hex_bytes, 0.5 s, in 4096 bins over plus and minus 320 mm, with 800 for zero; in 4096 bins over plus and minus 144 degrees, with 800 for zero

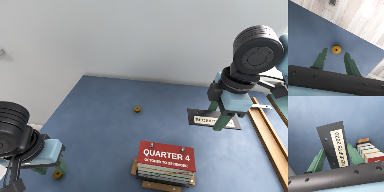R 208 328 252, 0 100 1, -13 1 -99, 58. L -256 422 141, 0 100 -1, -100 0 -8, 45. Base. Head 0 44. Camera 1229, 0 69 72, 100 0 0

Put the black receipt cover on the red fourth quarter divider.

52A9867BF7FB7FE808890800800800800800800972800800800800800
